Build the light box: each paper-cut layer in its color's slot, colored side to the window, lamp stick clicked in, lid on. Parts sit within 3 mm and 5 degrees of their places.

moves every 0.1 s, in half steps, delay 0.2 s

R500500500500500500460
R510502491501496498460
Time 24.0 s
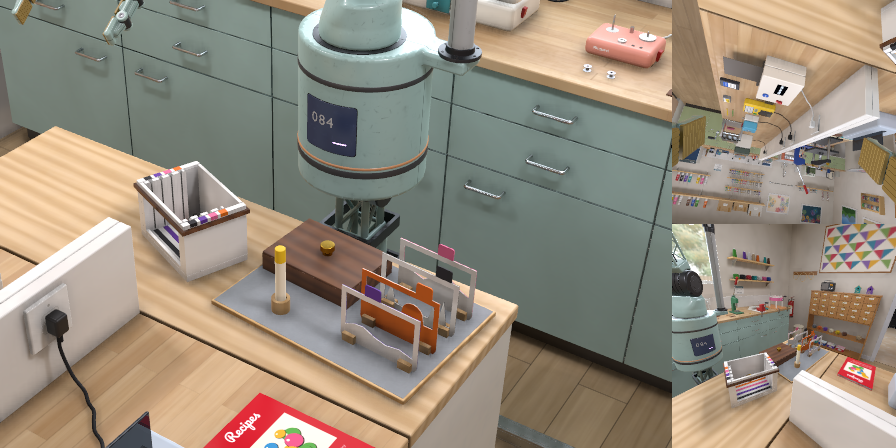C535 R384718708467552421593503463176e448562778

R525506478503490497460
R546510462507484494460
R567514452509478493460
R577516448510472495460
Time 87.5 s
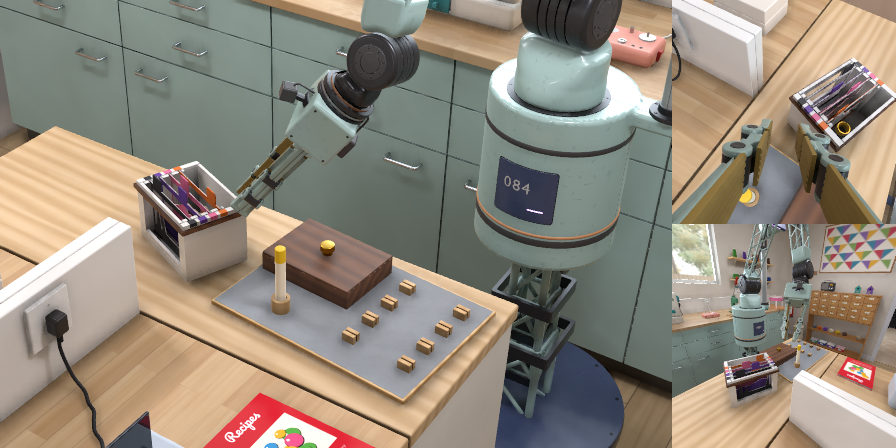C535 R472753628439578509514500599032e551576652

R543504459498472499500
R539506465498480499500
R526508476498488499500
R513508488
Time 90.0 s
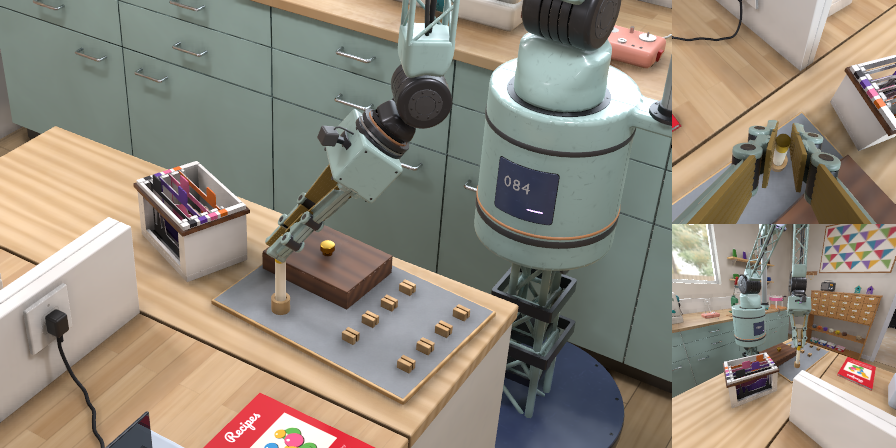C535 R485768617438578492487500599017e549586639

R500496500
R500480500
R500460500
R496428505
R491404514500498500500
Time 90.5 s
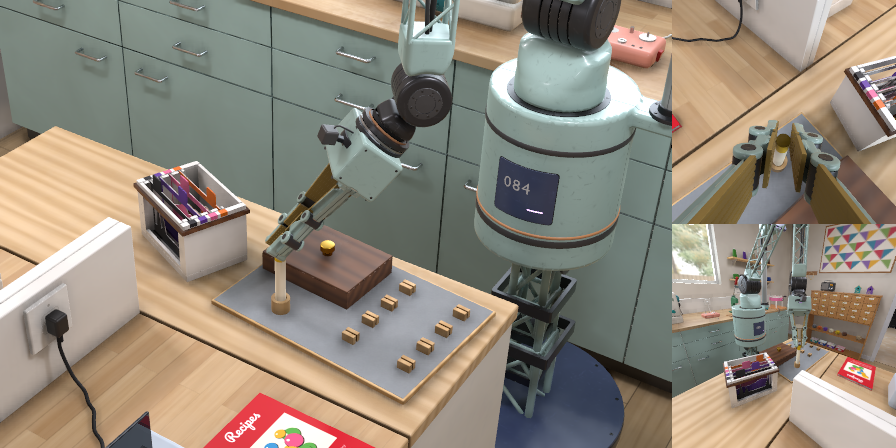C535 R485767617437578492487500599016e550585640

R481402533500492500500
R468418552498486499500
R459440559497478501500
R460452560497476501500
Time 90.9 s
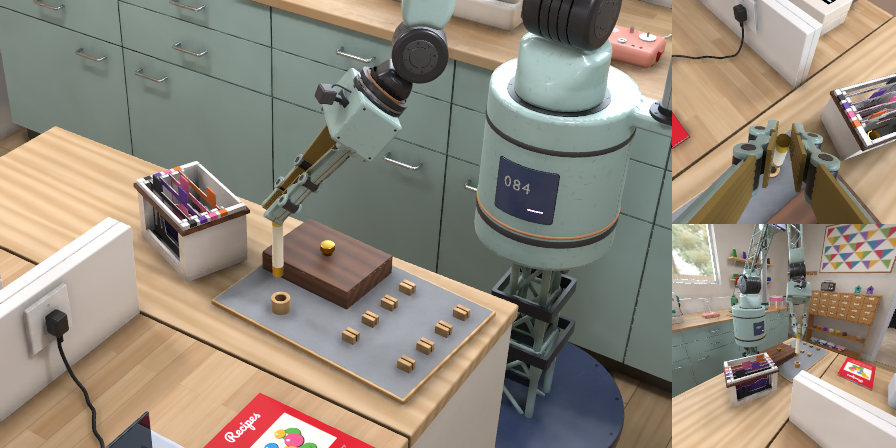C535 R483749620438578490485500599016e558571657

R467464554497476501500
R468472550497478501500
R470476546499480502500
R473478543499482502500
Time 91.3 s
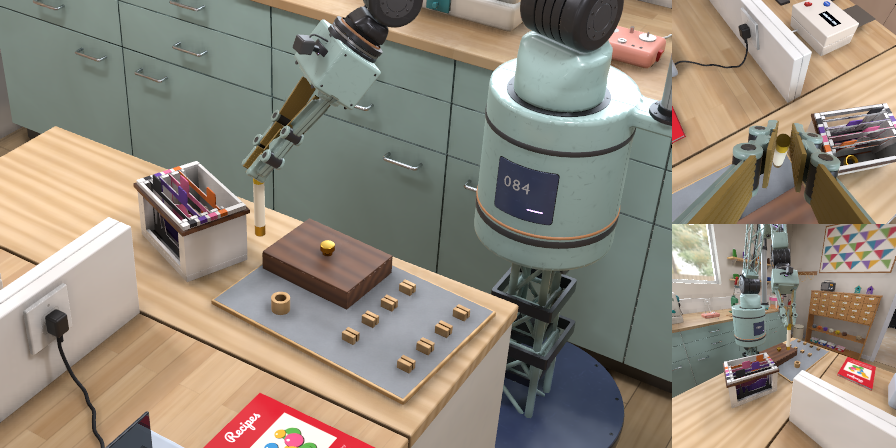C535 R476739631440578480470502595016e558562678

R473480543501482503500
R473482543501482503500
R471482543501482503500
R471480543501482503500
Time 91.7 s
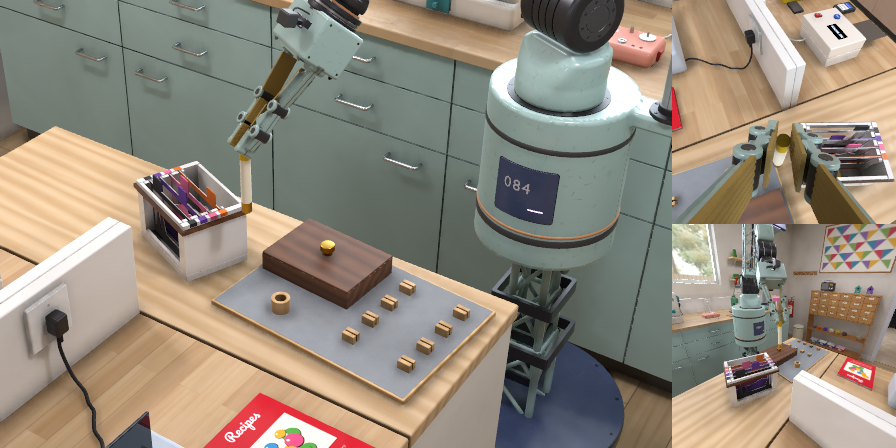C535 R469733642444577469455503589016e557560691

R470482546501480503500
R469484548503480503500
R468486552503480503500
R466488556503480503500
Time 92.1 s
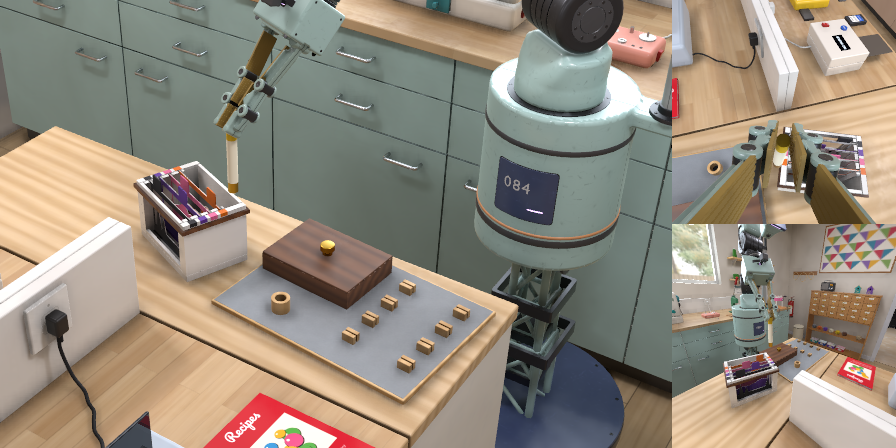C535 R464730650447576463444502583016e555558702

R462494561503480503500
R463510559504482501500
R468526552503486499500
R479530533503490497500
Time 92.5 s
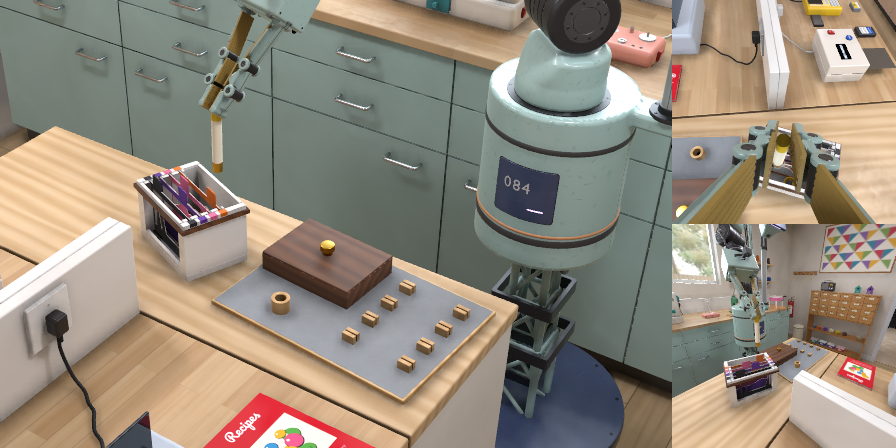C535 R457727662452576456432499573016e551559712

R491526514
R497514501503500499500
hold
R502500501
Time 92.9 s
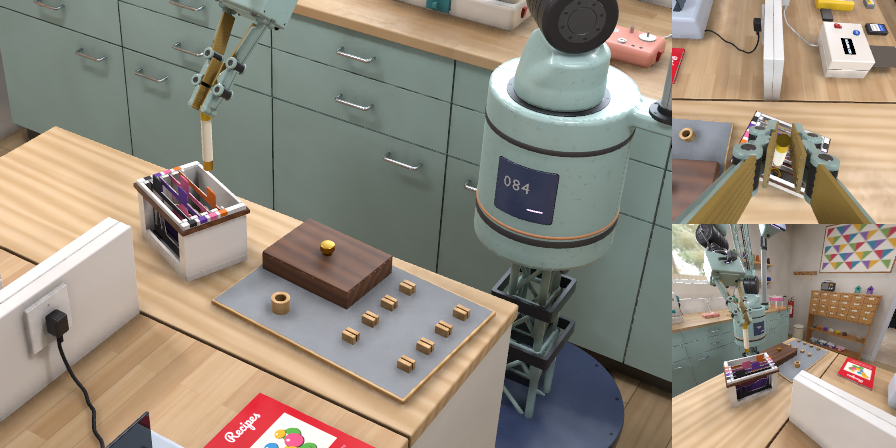C535 R451733671458577452425500566016e541563717

hold
R500504500
R500516500498498499500
R500534500
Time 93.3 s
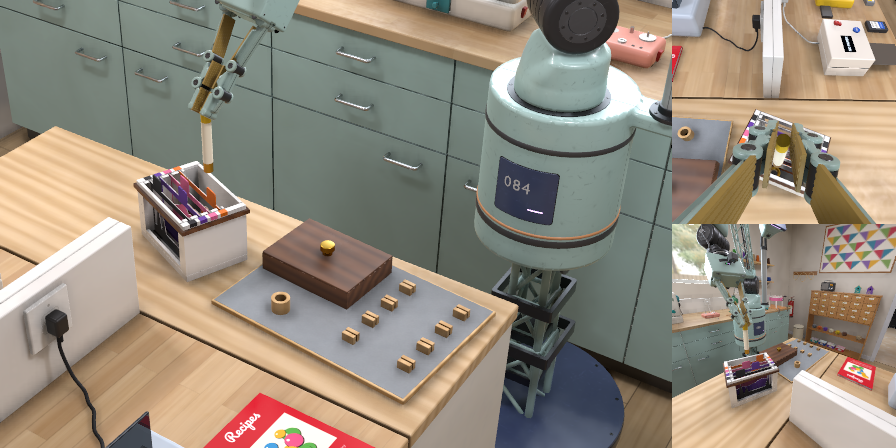C535 R451733671458578453425499566016e541563716

R498556499
R500570500
R500578500
R502578501
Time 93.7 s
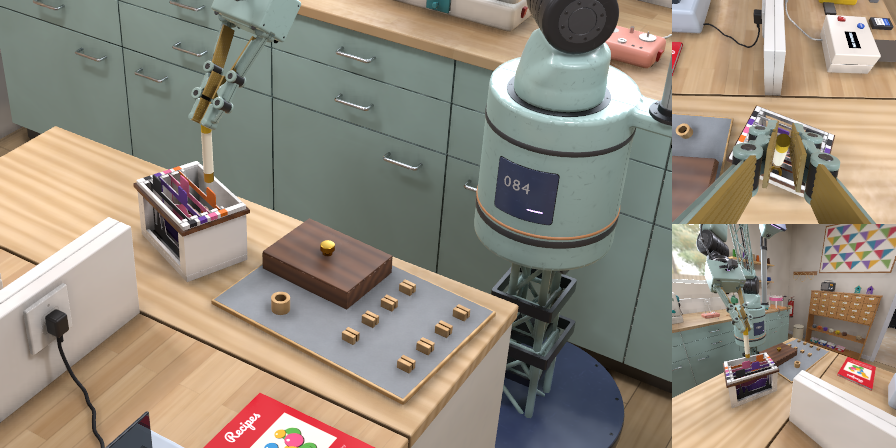C535 R451740671459578452424500565016e534567716

R500570500
R500562500
R502548501
R502536501
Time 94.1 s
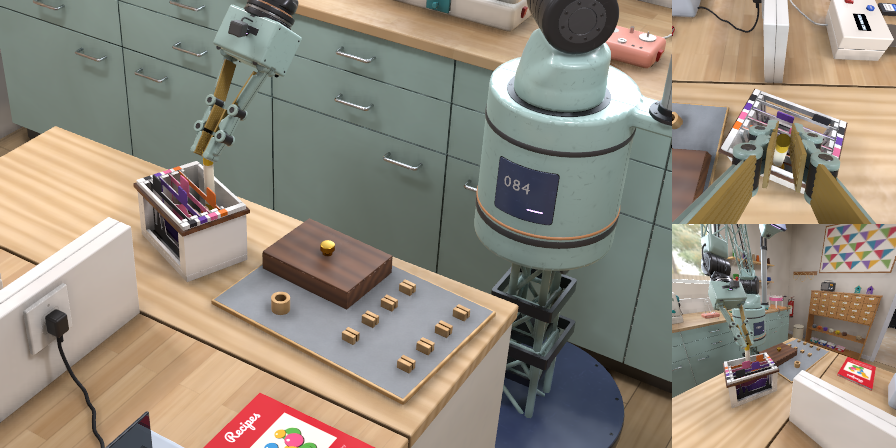C535 R451756671459577452425500566016e518577715

R500526500
R500522500
R500520500
R500518500
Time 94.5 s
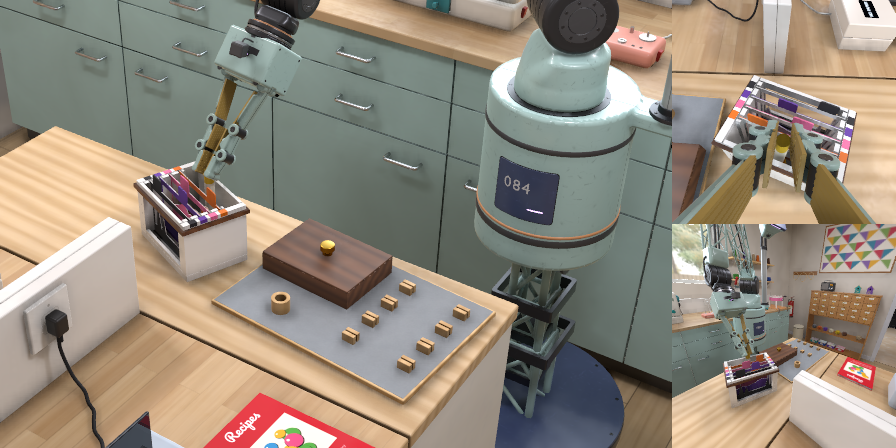C535 R451765671459577452425500566016e510584714

R500518500
R500524500
hold
hold
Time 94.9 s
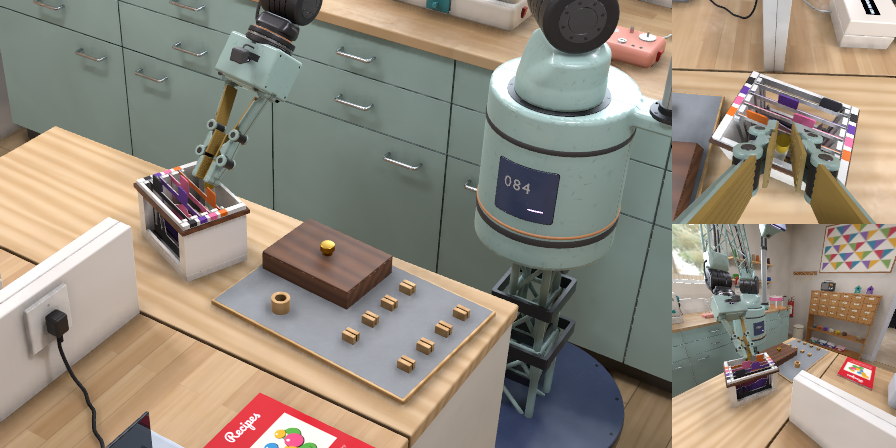C535 R451767671458577452425500566016e507586714

hold
hold
R500514500
R500506500
R500504500
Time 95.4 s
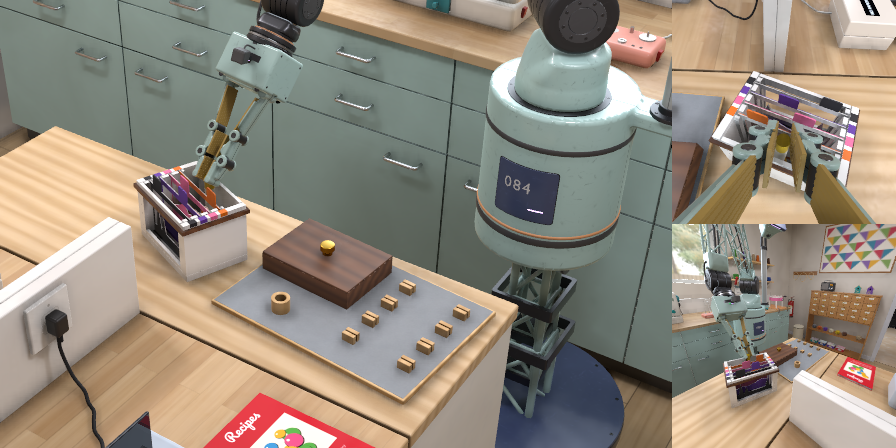C535 R451767671458577451425500566016e507586714

hold
hold
R500500500500500500500
hold
hold
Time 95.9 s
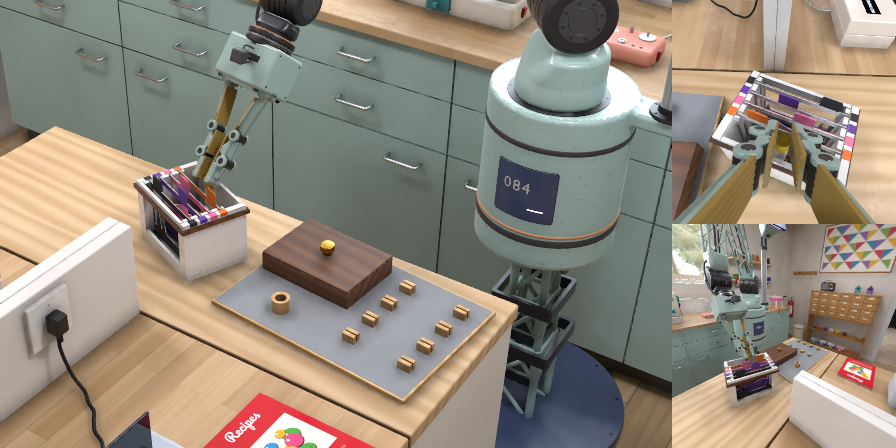C535 R451767671458577452425500566016e507586714

hold
R500500500500500500527
hold
hold
hold
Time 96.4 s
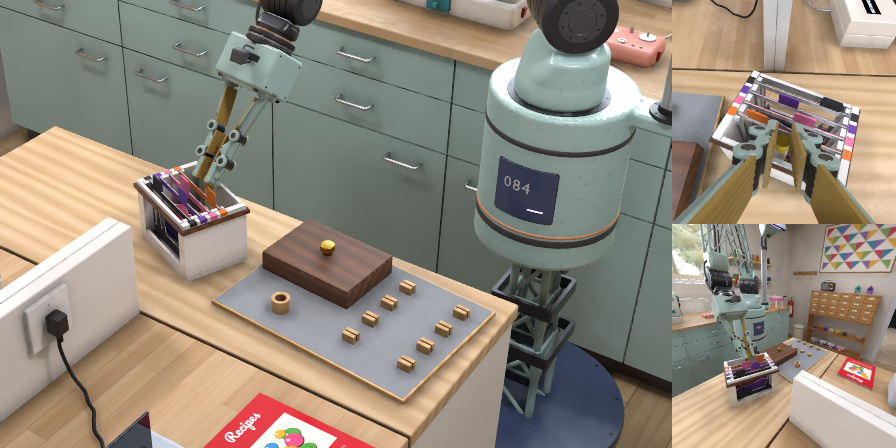C535 R451767671458577452425500566017e507586714

hold
hold
R500496500
R500482500501500498500
R508466496501498498500
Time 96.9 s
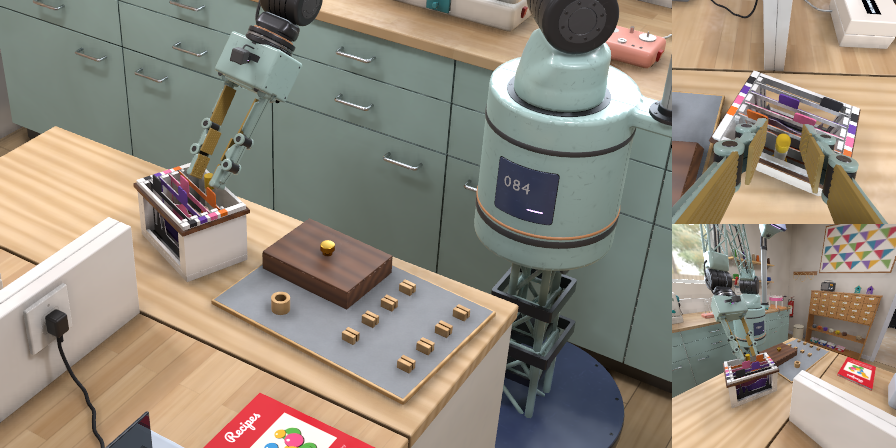C535 R451767671458577452425500566043e507586714

R526450488500494500500
R547452477502486501500
R563472468503474499500
R573494463501464498500
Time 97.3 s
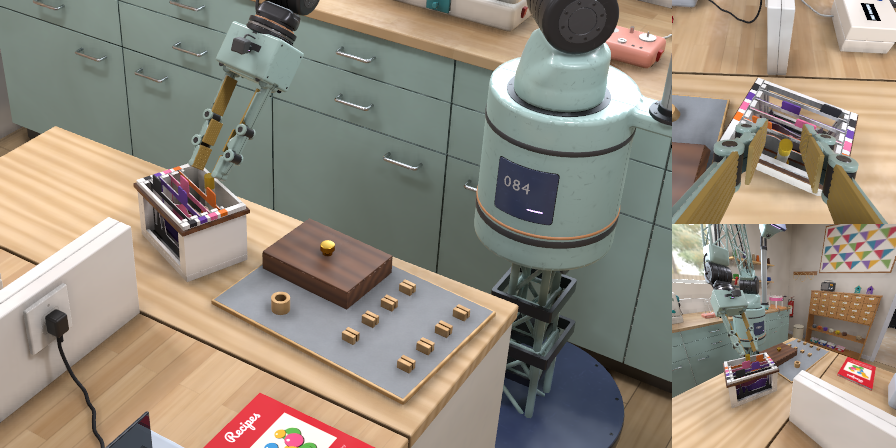C535 R452762670459578452424500565043e514580714

R576508462499460497500
R579510461499460497500
R577514460499460497500
R577516460500458496500
